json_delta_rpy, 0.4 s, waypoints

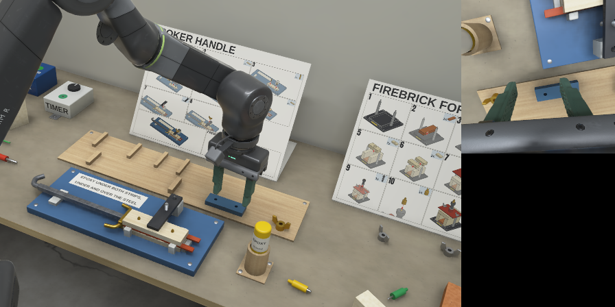R 248 -542 103, 0 1 -100, 66 75 1, 56. Base. Camera -494 -298 772, 77 -24 -59, -23 -97 10

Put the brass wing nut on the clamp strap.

{"arm": {"position": {"x": -13.1, "y": -95.5, "z": -16.8}, "rotation": {"roll": -0.3, "pitch": -0.1, "yaw": -4.6}}, "base": {"forward": 0.1, "left": 0.2, "turn_left": 0.0}}
